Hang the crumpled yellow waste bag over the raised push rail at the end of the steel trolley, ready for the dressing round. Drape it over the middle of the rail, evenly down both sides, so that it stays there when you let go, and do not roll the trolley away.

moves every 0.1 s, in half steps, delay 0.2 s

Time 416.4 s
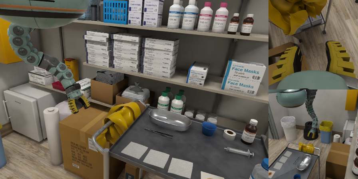C523 R437620455549579463440500420049e380555463

hold
hold
hold
hold
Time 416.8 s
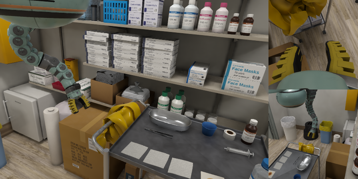C523 R437620455549579463440500420049e380555463

hold
hold
hold
hold
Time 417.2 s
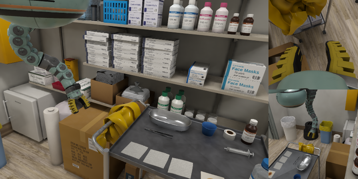C523 R437620455549579463440500420049e380555463

hold
hold
hold
hold
hold
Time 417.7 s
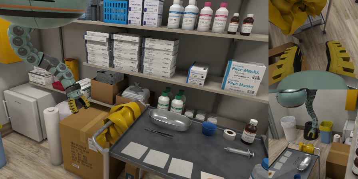C523 R437620455549579463440500420049e380555463

R493496477509506495538
R485494453517512492500
R476494433522516491500
R479490432526516488500
R476490429526518488500
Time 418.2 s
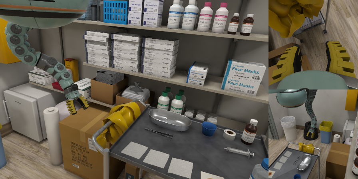C523 R434619448550580466436507424051e377553454

R476490429526518488500e490460422
R480492426527518486500
R482492425528520487500
R487490425528520487500
